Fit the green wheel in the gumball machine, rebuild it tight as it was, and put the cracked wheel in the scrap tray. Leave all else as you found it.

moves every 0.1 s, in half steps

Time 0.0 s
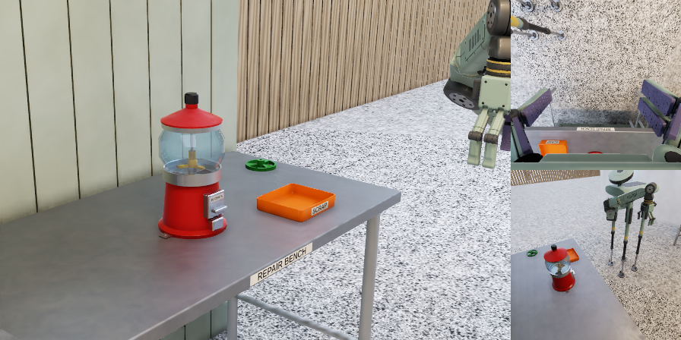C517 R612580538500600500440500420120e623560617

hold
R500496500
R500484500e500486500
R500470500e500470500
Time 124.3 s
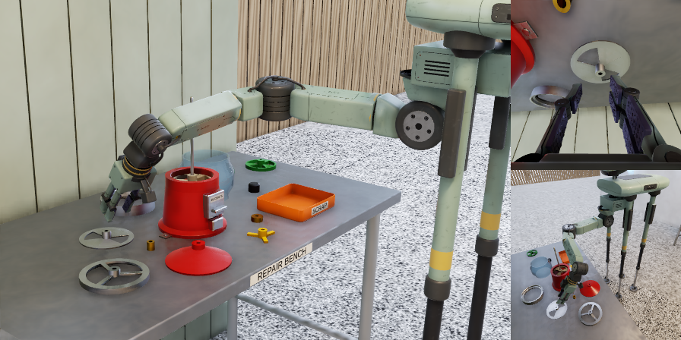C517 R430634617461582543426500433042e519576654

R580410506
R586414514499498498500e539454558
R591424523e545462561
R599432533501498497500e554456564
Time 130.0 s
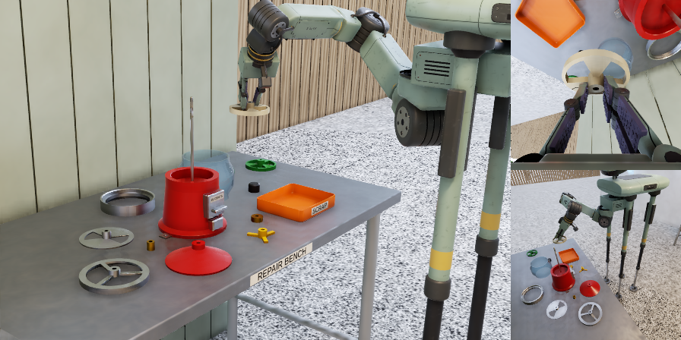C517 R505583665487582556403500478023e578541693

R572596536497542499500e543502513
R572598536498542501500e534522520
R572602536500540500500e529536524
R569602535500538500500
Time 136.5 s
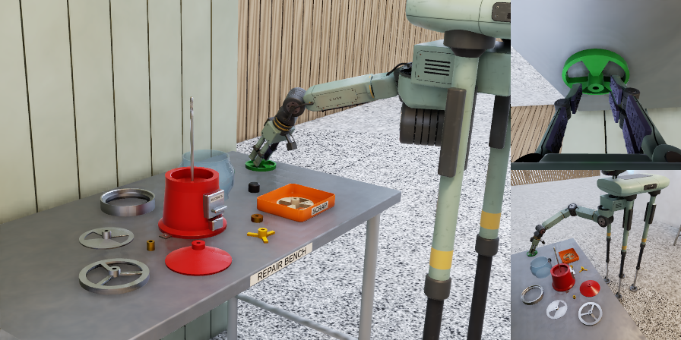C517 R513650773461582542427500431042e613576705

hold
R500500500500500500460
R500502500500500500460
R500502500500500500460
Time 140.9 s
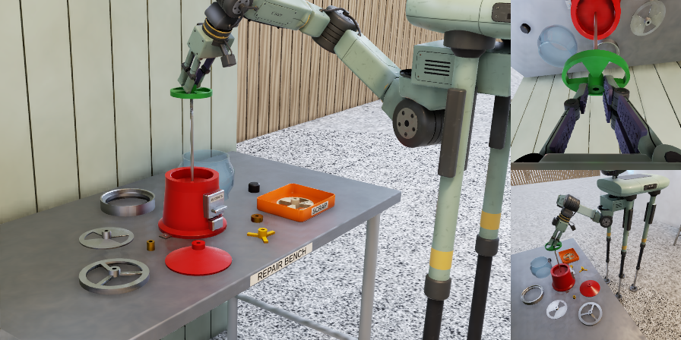C517 R469567645461582542427500432023e555540682

R500500500
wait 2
R500502500
R500506500
R500508500
R500508500
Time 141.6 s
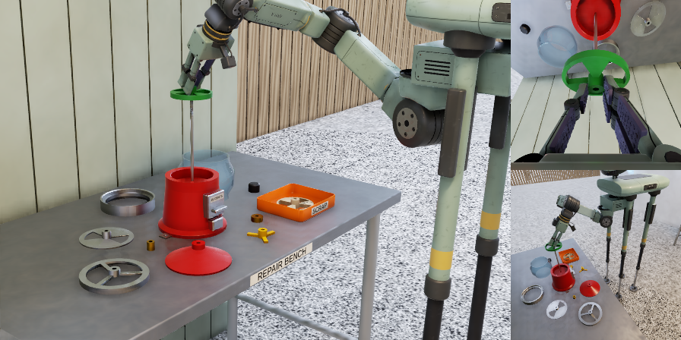C517 R469568645461582542427500432023e555540682

R500506500
R500506500
R500508500
hold
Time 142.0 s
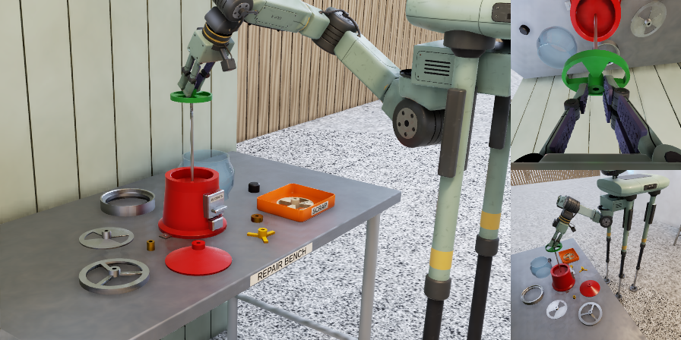C517 R469570645461582542427500432023e555541682

hold
hold
R500518500
R500540500
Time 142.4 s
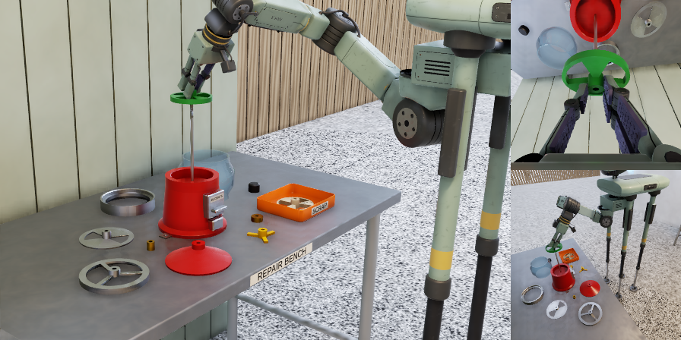C517 R469572645461582542427500432023e555542683

R500562500
R500576500
R500586500
R500590500e492540513
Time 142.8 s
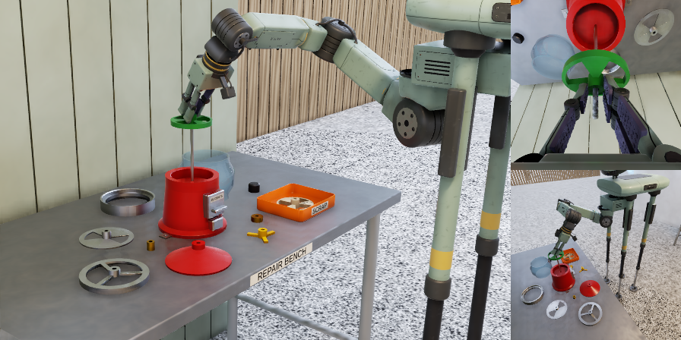C517 R469587645461582542427500432022e554548686

R500588500e489544512
R500586500e491542512
R502586499e493540509
R502584499e492538507
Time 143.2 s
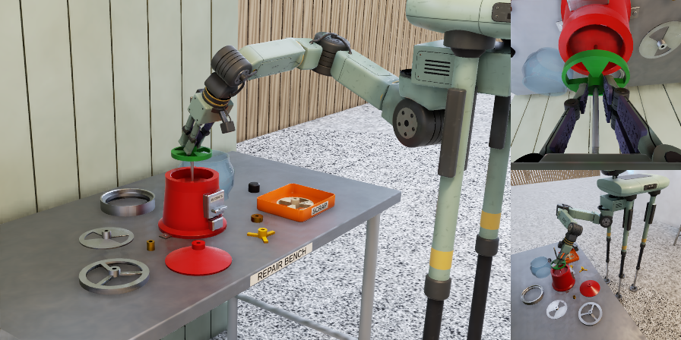C517 R469605646461582542426500432022e552557688

R500574500e491536505
R500562500
R500548500
R500530500
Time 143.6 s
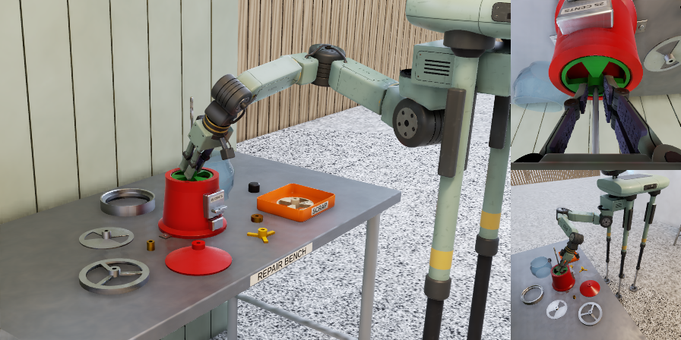C517 R469620646461582542427500432022e551563689

R502516499
hold
hold
hold
R498500501502500499519
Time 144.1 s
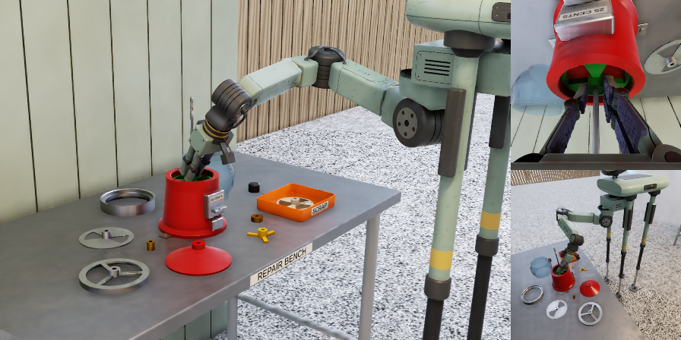C517 R469623645461582542427499432022e551564689

R499498498
R507484491
R517464481
R525446474
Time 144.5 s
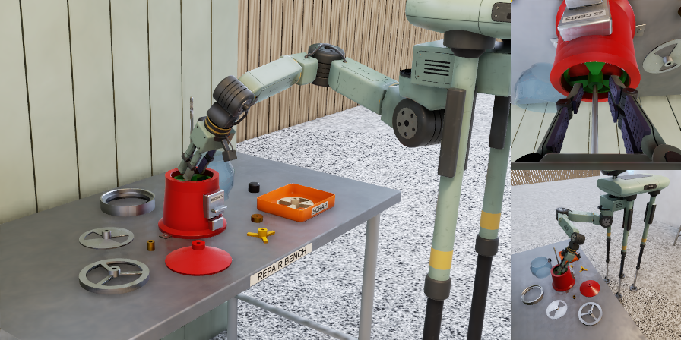C517 R470621644461582542427500432039e550562689

R527442467
R516448462
R497462456
R464480447e448494455
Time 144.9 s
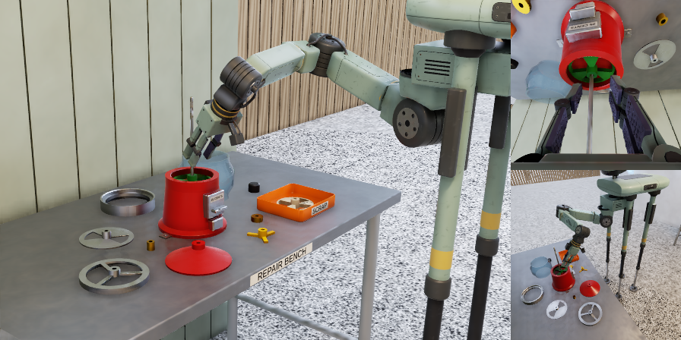C517 R474609637461582542427500432042e548556685

R435498440500502500500e430508440
R410518438e422516430
R400534444e425524427
R399550455e436534431
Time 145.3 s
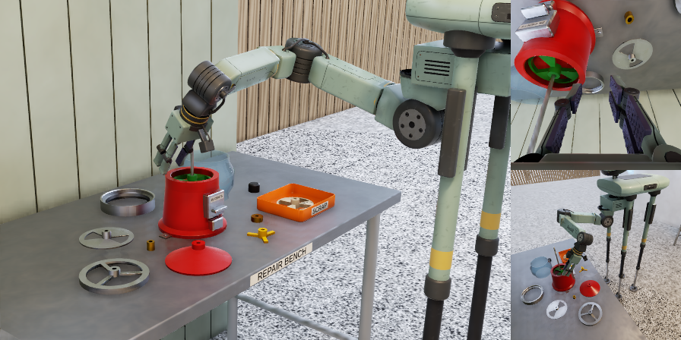C517 R456611623462582543426501433042e532559670

R401564465
R409574475
R417578482
R430572488501500502500
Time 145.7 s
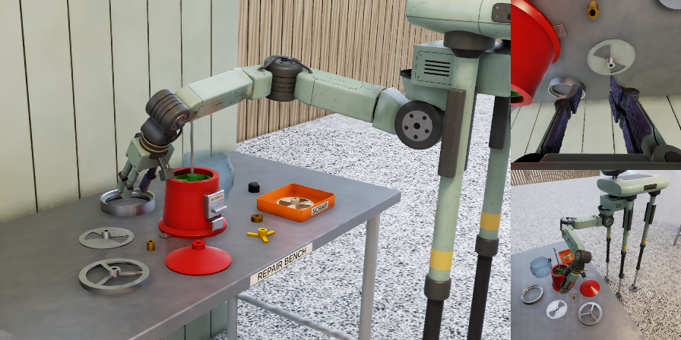C517 R439624617462582543426501433042e521568656

R444560492
R460546495
R474530499
R487514500
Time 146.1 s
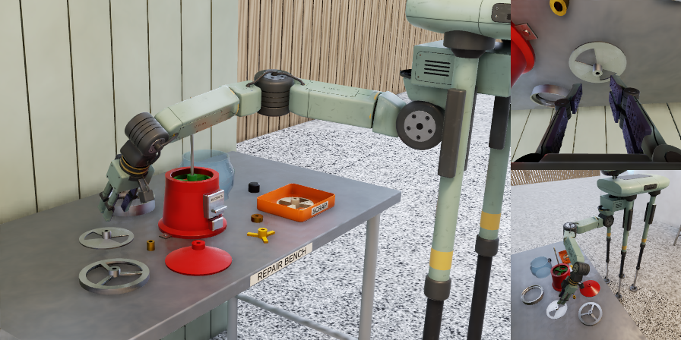C517 R427636615462582543425501434042e517574649

hold
R500502500
hold
hold
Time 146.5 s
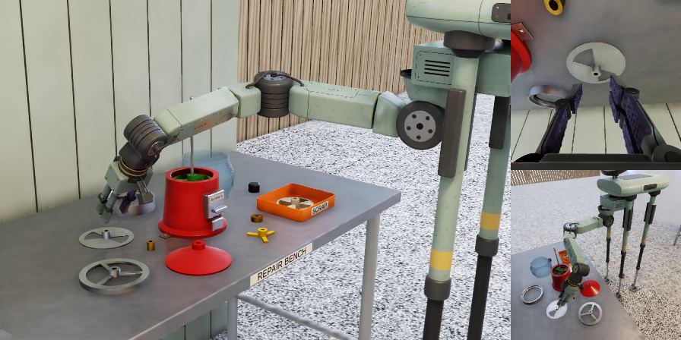C517 R427637615462582543426501433042e517575649

hold
R491518512
R482538521
R476552528
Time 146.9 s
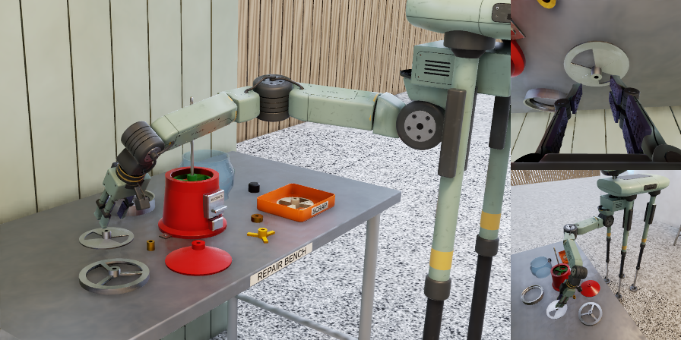C517 R424642618462582543426501433042e516577649

R476554528498500501500
R481546524
R484530516
R492514507
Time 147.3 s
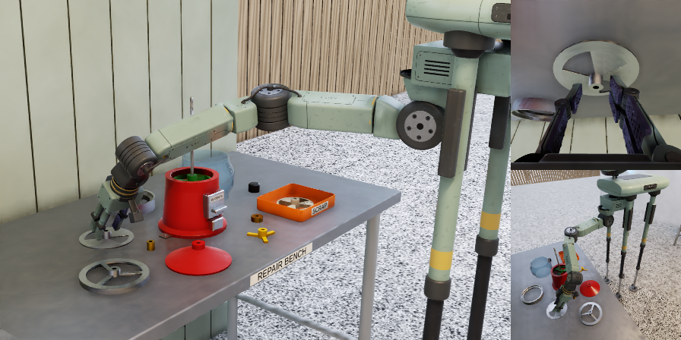C517 R420651622462582543425500433042e516583648

hold
hold
R500500500500500500460
R500500500500500500460
R500500500500500500460
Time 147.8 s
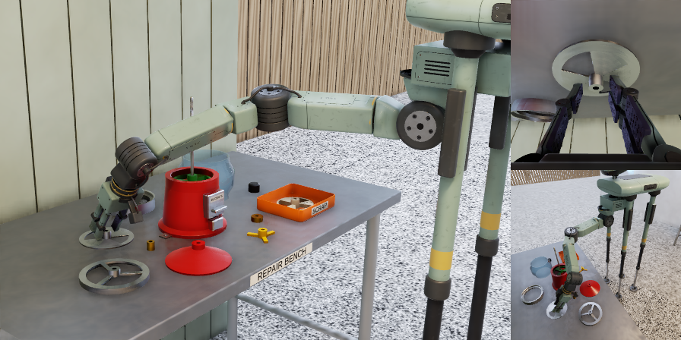C517 R420651623462582542425500433040e516583648

hold
hold
hold
hold
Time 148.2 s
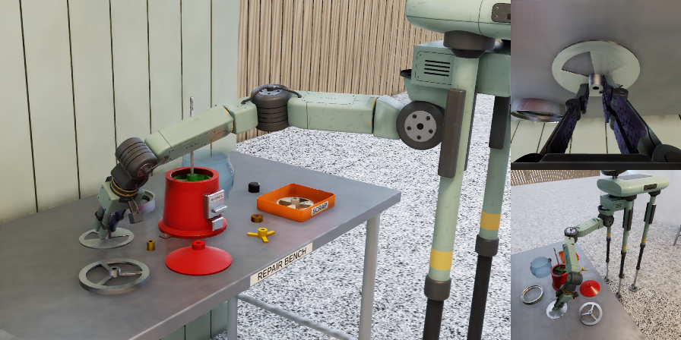C517 R420651623462582542425500433020e516583648

hold
hold
hold
R501478502
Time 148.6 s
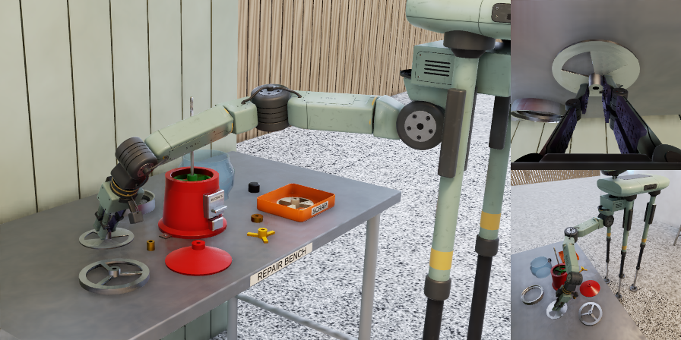C517 R420651623462582542425500433020e516583648

R503450501500498500500
R510418503500496500500e510462522
R518396504500492500500
R526384508500488500500
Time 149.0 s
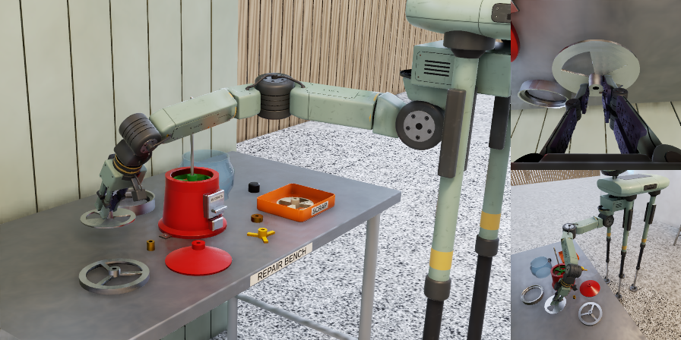C517 R422635623460582541428500431020e518575653

R533376510502484499500
R536378513502482499500
R536378517500480500500
R536380519499480498500e546446545
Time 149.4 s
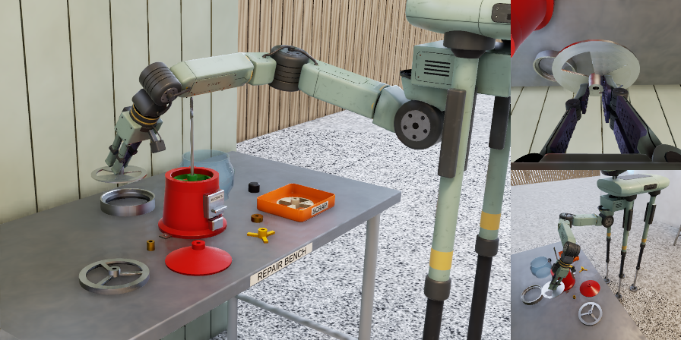C517 R430608626454582536438500422020e527559663

R539378520499478498500
R541380521500478500500
R541382521500478500500e548456534
R544384523502476499500e540482535
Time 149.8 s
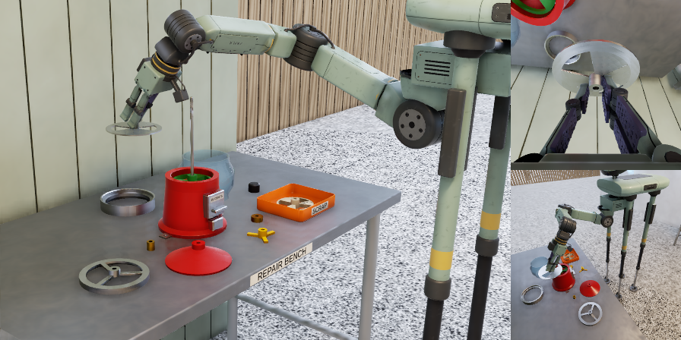C517 R439582630449582527452500412020e537549671

R550390527502476499500e540488535
R556412531500480500500
R563432533500482500500
R575462539499482498500
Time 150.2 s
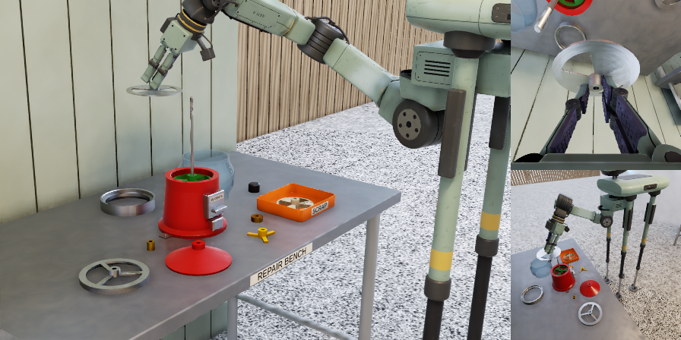C517 R451563637445581519467500406020e548546680

R586486546499482498500
R581510544499486498500
R563526533499490498500
R534534518499494498500e530534530
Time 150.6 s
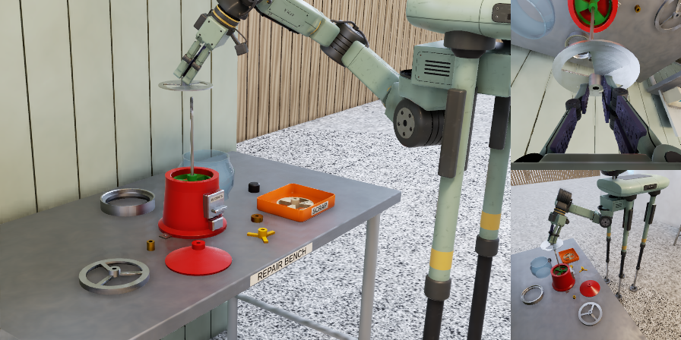C517 R468563645444582513477500403020e563550692

R513532508
R503522503
hold
hold
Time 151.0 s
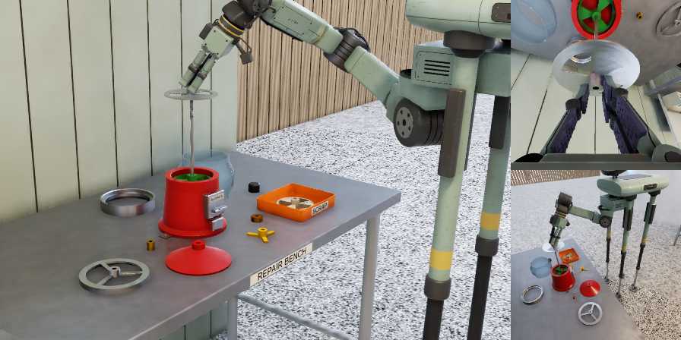C517 R469568646444582513478500402020e565554694

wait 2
R502502499
R502504499
R500506500
R500506500
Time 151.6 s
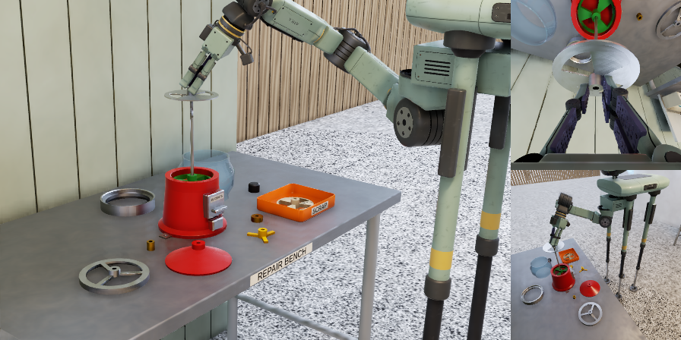C517 R469569646444582513478500402020e565554694

R500506500
R500508500
R500508500
R500506500
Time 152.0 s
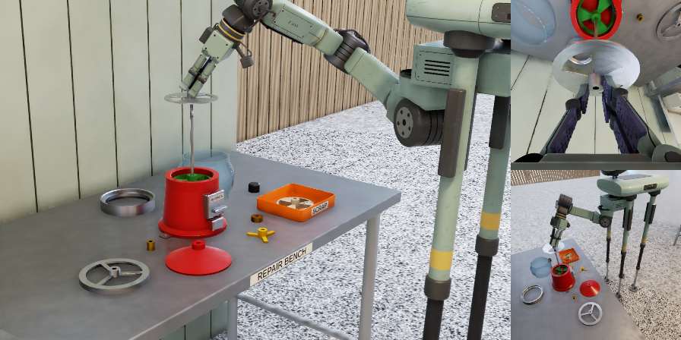C517 R469570646444582513478500402020e565555695

hold
hold
hold
R500520500
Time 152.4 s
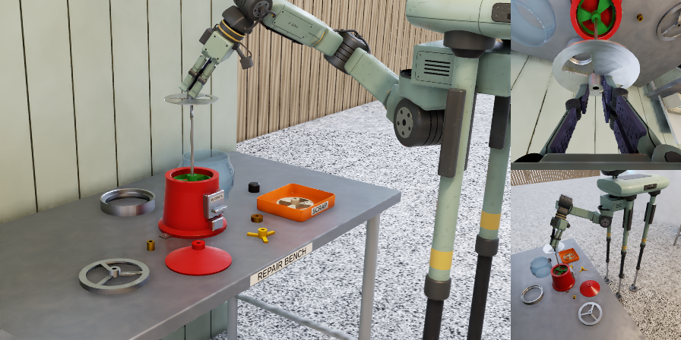C517 R469571646444582513478500402020e565555695

R500544500
R500568500
R500582500
R502592499e505552515
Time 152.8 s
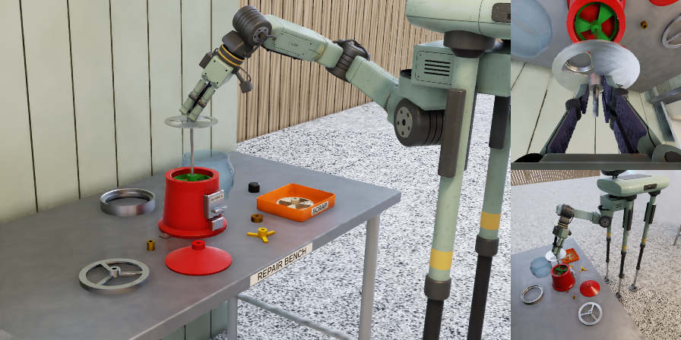C517 R469584646444582513478500402020e566562697

R502592499
R500592500
R500592500
R502584499
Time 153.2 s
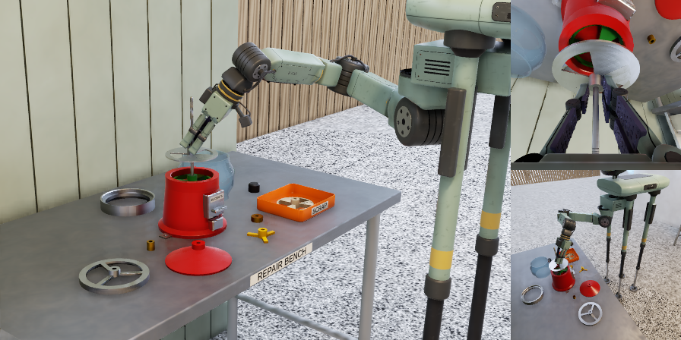C517 R469607646444582513478500402020e568572700

R502570499e504542505
R500550500
R500534500
R500518500
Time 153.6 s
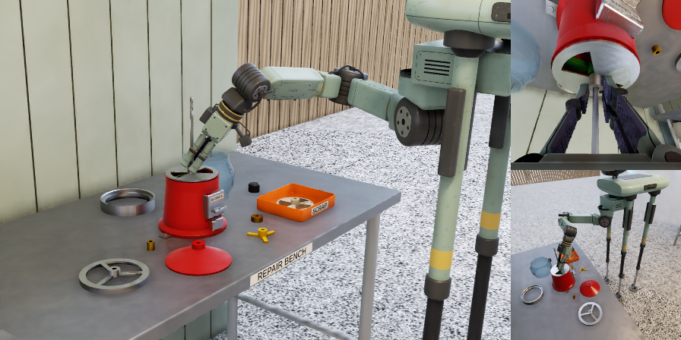C517 R469617646444582513478500402020e568579700

hold
hold
R500500500500500500522
hold
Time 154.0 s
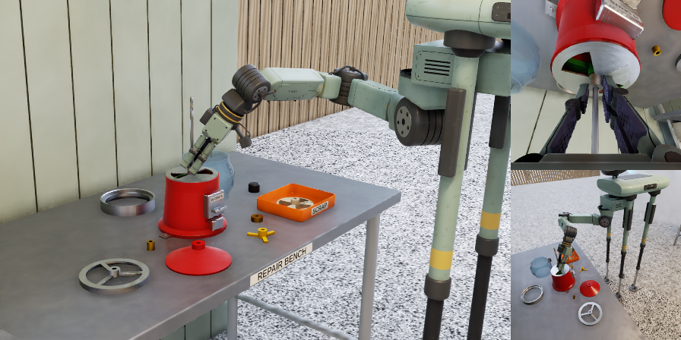C517 R469617646444582513478500402023e568579700

hold
hold
R500500500
hold
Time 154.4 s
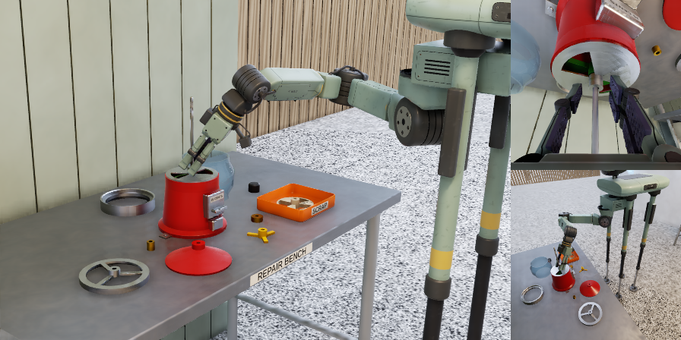C517 R469617646444582513478500402042e568579700

R508492499
R520474495
R530456494
R535444492
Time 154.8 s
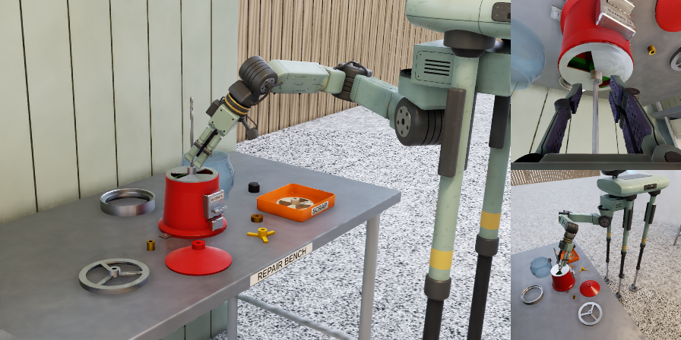C517 R474611645444582513478500402042e570576701

R539448497499500498500
R542460506499502496500
R543474527499508492497e530490508
R539492552497516486500
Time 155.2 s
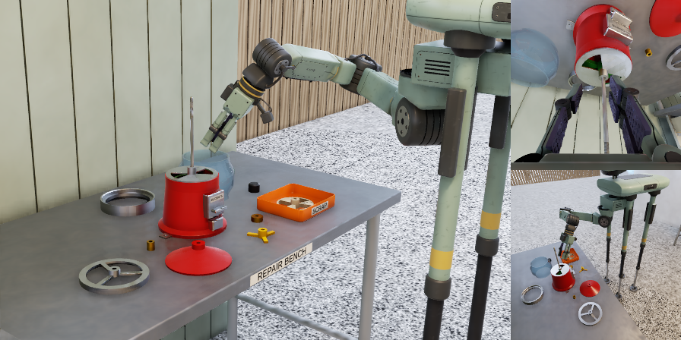C517 R484603648448584514474500403039e576572702

R520506569493522481492
R491514577493528479500
R461522582492534477491
R434528585490540476500
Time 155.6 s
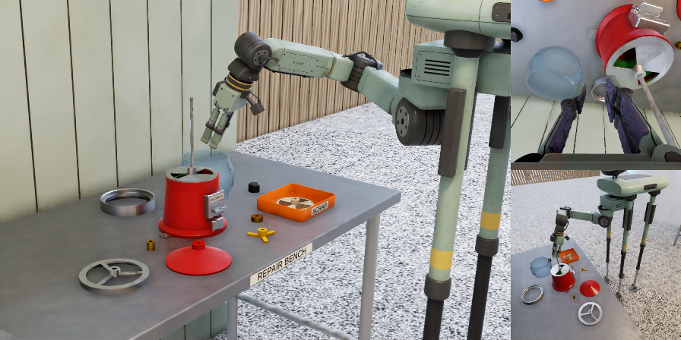C517 R480606666466592518453500412027e577570702

R418530582486542477495e421502473
R409532574486546479500e406508463
R408536553485550482500
R408540528484556484500
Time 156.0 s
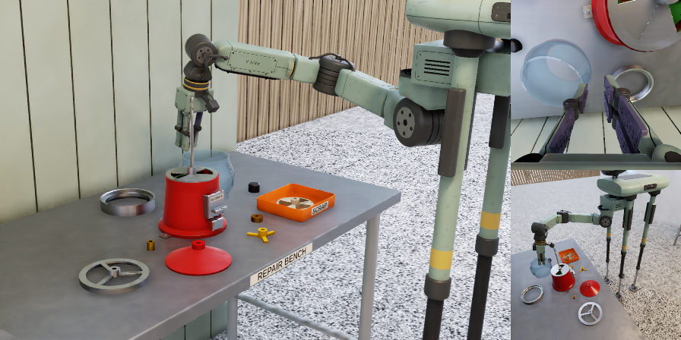C517 R461614680487598514425500434025e557571695

R409552506485562488500
R416570491484568491500
R430576487485566495500
R445574489489558498500
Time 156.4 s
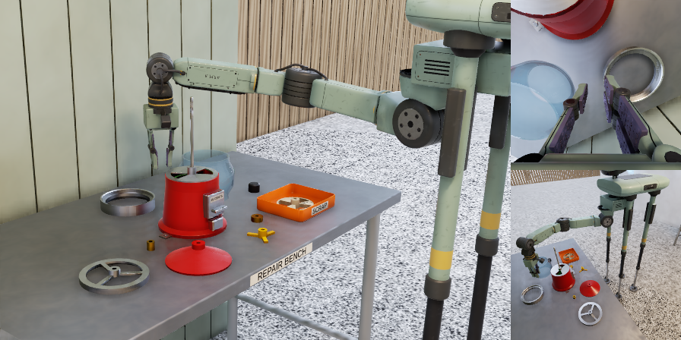C517 R444628678500600504403501476025e536576679

R464560494492542501500
R477542495494528502500
R484526497496518501500
R493512498498508501500
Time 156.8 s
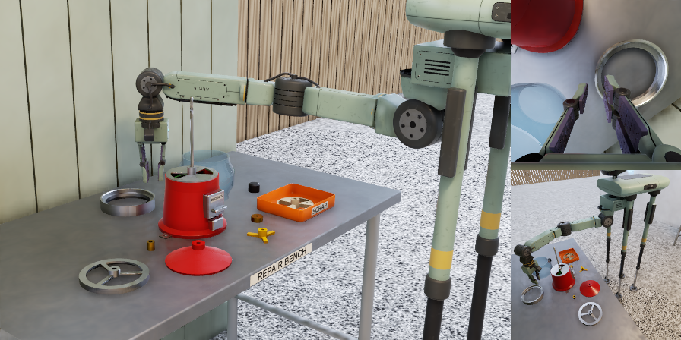C517 R440636678501600500400501496025e530581672

hold
hold
R498516501
R498536501
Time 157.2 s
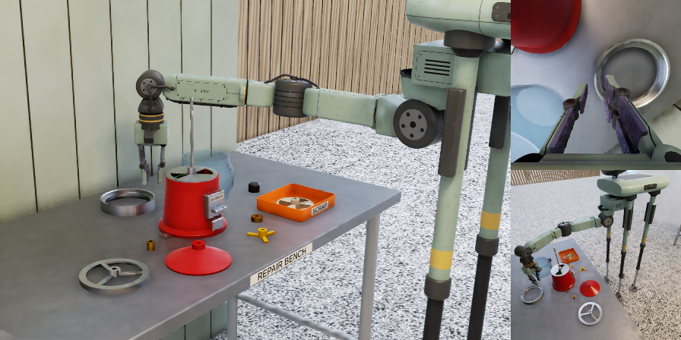C517 R440639678500600500400500496025e530582672

R500550500
R500552500
R500544500
R500530500
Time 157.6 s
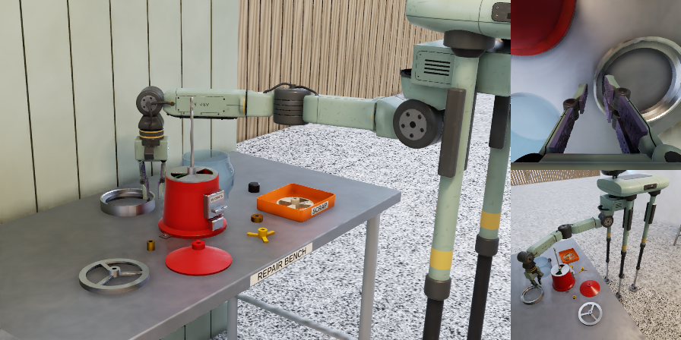C517 R440649678500600500400500496025e530587672

hold
R500502500
R500500500501500502475
hold
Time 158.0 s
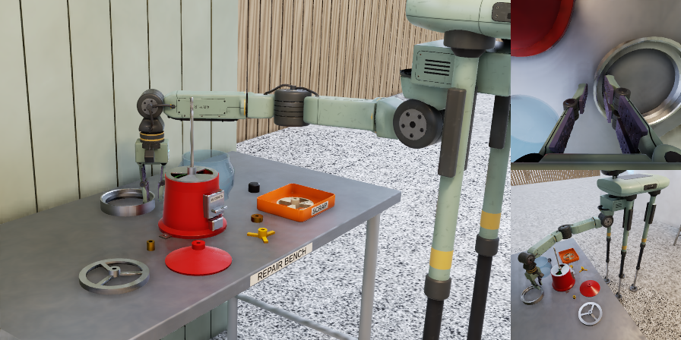C517 R440650678500600500400500496025e530588672

hold
R500500500
hold
hold
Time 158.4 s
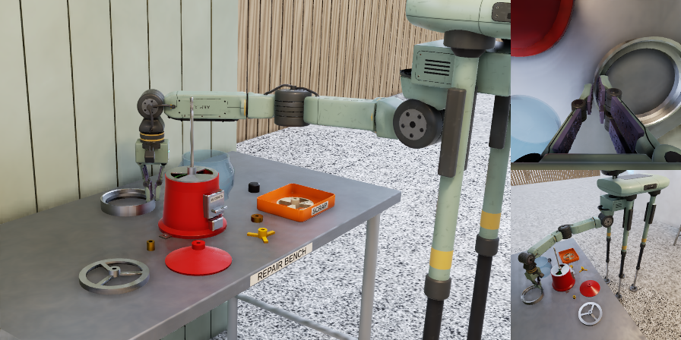C517 R440650678499600500400499496008e530588672

hold
hold
hold
hold
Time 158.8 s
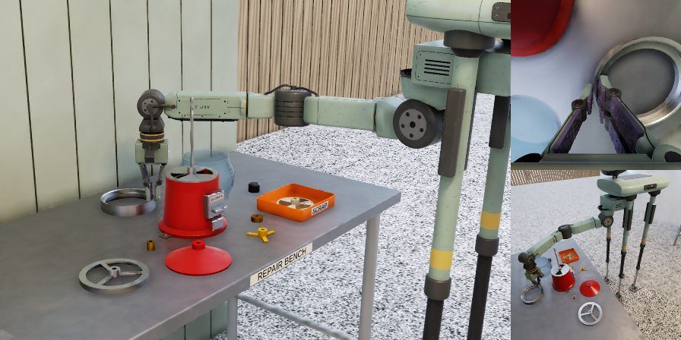C517 R440650678499600500400499496007e530588672

R500478500
R502452499499498498500
R503418497500490500500
R509396495500482500500
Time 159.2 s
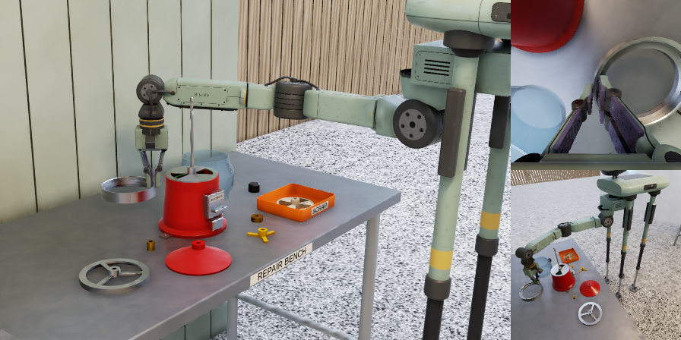C517 R440637677500600500400500490007e530583673

R513382495501476502500
R514378493501470502500
R516378492500466500500
R518378491500466500500
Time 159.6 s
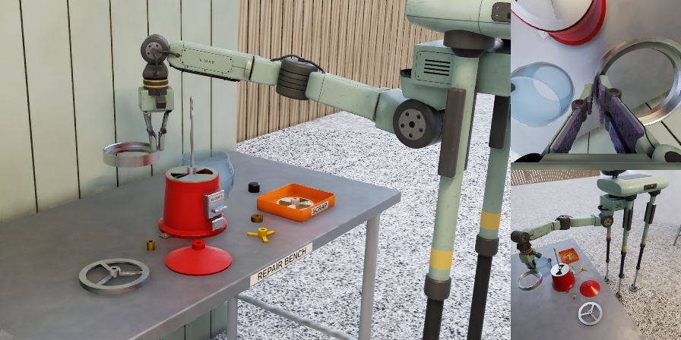C517 R443615676500600500404500471007e532570674

R520376491500464500500
R520376491500462500500
R520374491501462502500
R521378488503462501500
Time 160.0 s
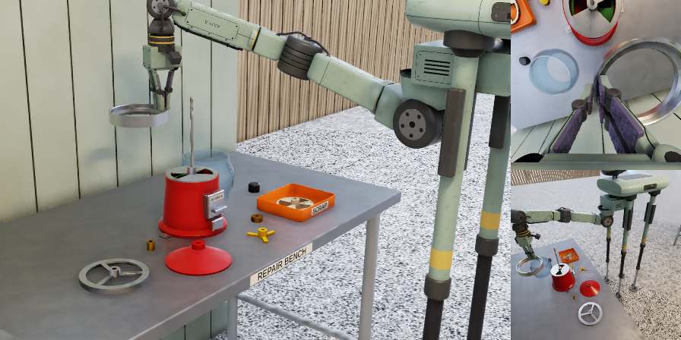C517 R448584674499600501418500442007e533556671

R527384486502460499500
R533388484500456500500
R542410481498454501500e527450497
R551434476498452501500e545454520
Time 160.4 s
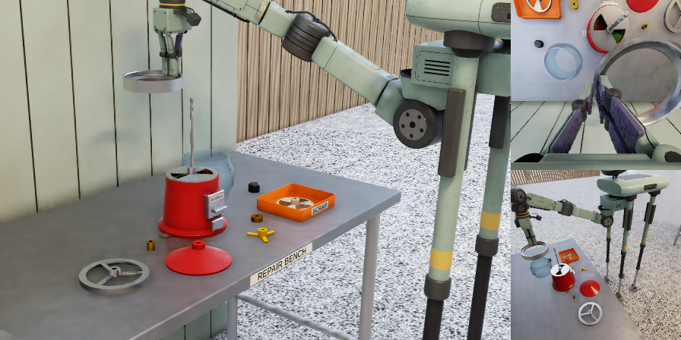C517 R455564670499600501439500421007e536543667

R568464470500448500500e563470548
R579490464499446498500e569490563
R566516471497458497500e553510555
R544538480497472497500e537522544
